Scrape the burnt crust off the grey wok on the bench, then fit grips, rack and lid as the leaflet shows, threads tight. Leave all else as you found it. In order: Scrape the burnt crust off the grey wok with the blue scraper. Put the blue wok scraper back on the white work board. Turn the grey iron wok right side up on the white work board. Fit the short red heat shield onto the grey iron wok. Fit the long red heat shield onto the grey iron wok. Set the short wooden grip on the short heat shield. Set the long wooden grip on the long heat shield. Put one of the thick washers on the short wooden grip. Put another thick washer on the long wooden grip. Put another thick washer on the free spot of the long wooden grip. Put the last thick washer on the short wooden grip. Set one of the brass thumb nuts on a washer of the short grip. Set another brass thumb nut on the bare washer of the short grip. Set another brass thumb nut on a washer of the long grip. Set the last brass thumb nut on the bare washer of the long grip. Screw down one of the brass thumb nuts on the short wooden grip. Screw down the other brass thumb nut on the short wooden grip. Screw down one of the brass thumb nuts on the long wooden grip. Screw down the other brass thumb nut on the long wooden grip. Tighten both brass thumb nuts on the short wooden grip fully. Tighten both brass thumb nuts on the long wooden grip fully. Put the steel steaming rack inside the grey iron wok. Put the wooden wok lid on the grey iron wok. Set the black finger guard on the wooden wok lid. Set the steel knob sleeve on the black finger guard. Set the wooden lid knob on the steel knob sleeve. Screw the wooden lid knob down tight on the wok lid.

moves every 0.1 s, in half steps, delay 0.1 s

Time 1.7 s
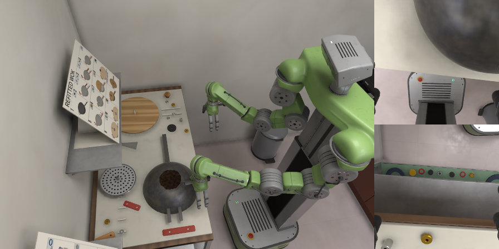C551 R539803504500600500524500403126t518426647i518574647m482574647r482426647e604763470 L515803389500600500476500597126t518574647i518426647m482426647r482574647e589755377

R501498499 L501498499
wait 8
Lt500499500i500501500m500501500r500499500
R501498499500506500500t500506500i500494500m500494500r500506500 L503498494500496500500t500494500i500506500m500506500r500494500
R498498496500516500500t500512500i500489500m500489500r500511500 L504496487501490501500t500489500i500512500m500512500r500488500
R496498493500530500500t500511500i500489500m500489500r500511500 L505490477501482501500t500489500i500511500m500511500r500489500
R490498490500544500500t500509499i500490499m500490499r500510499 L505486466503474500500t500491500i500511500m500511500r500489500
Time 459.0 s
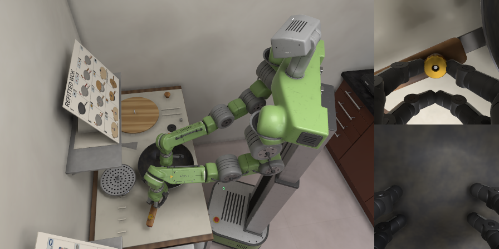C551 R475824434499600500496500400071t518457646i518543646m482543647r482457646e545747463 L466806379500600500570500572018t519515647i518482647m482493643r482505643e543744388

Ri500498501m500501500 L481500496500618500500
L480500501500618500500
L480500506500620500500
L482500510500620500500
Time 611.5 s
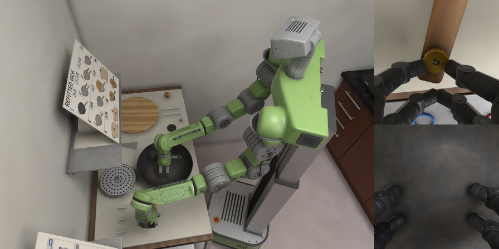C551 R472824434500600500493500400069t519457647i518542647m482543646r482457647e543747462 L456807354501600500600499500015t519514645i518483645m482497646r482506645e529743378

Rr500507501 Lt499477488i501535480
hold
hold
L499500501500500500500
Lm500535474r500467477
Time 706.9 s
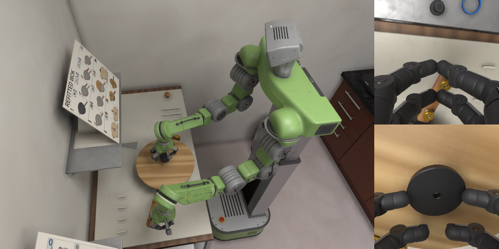C551 R472794437495599512408500461048t518468631i518532632m482516627r482484627e538745472 L472781344486599497404485477000t518506646i518493646m482494646r482507645e545749377

R503518503
R503518503
R501520501 Lt500498499m500504499
R501520501
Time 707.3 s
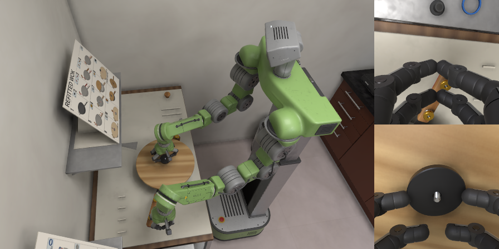C551 R472797437495599512408500461048t518468631i518532632m482516627r482484627e539747472 L472781344486599497404485477000t518506646i518493646m482494646r482507645e545749377

R501516501
R503510503t500508498i501483492m500501500r500499500
Lr500496499
hold
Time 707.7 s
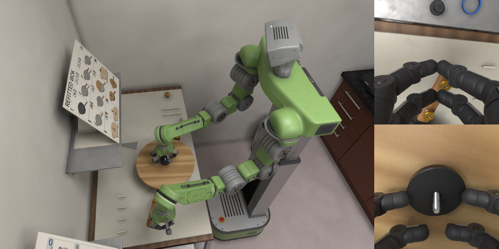C551 R472801437495599512408500461048t518468631i518532632m482516627r482484627e539749472 L472781344486599497404485477000t518506646i518493646m482494646r482507646e545749377

hold
Rt500505499i500491497
Rt500500499i500500501
Rt500500501i500502502m500501500r500499500
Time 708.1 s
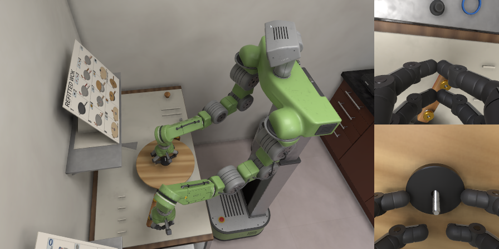C551 R472801437495599512408500461048t518467632i518531631m482517627r482483627e539749472 L472781344486599497404485477000t518506646i518493646m482494646r482507646e545749377

Rt500498502i500503503m500502500r500498500
Rt500497505i500505506m500507501r500493501
Rt500492511i500508511m500518511r500481511
Rt500494509i500507508m500518512r500481512
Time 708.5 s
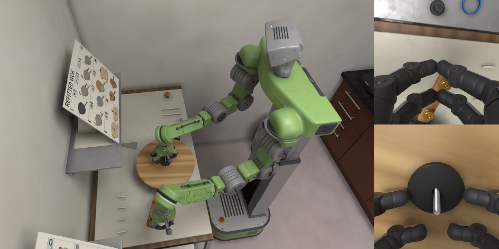C551 R472801437495599512408500461053t518465634i518535635m482519627r482481627e539749473 L472780344486599497404485477000t518506646i518493646m482494646r482507646e545749377

Rt500498503i500502502m500514509r500486509
Rt500498499i500502499
Rt501497498
Rt501498498r500499501
